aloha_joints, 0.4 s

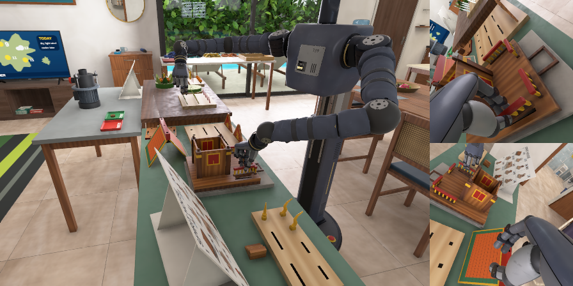R joints 66 77 -66 86 117 -70 -61, 500 -420 302, 0 0 -100, 45 89 1, 23, tips 15 28 124, 24 65 125, 6 65 125, -10 40 66, -22 39 59. L joints 62 38 -92 92 98 -42 -67, 475 60 106, 17 -7 -98, 24 97 -3, 4, tips 16 -36 125, 23 -55 126, 6 -55 125, -10 -43 56, -22 -41 51. Torso joints 765. Base. Camera 1028 725 632, -47 -76 -44, -85 52 1
[1.084, 0.662, -1.598, 1.608, 1.709, -0.733, -1.170, 0.05, 0.016, -0.036, 0.125, 0.023, -0.055, 0.126, 0.006, -0.055, 0.125, -0.010, -0.043, 0.056, -0.022, -0.041, 0.051, 1.153, 1.351, -1.151, 1.506, 2.040, -1.221, -1.065, 0.24, 0.015, 0.028, 0.124, 0.024, 0.065, 0.125, 0.006, 0.065, 0.125, -0.010, 0.040, 0.066, -0.022, 0.039, 0.059, 0.765, 0.000, 0.000, 0.000]

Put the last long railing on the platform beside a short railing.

[1.072, 0.656, -1.597, 1.593, 1.710, -0.727, -1.183, 0.00, 0.021, -0.060, 0.116, 0.020, -0.039, 0.120, 0.005, -0.046, 0.121, -0.010, -0.043, 0.055, -0.021, -0.041, 0.051, 1.153, 1.352, -1.151, 1.506, 2.040, -1.221, -1.065, 0.23, 0.016, 0.027, 0.124, 0.023, 0.065, 0.125, 0.006, 0.065, 0.125, -0.010, 0.040, 0.065, -0.021, 0.039, 0.059, 0.765, 0.000, 0.000, 0.000]
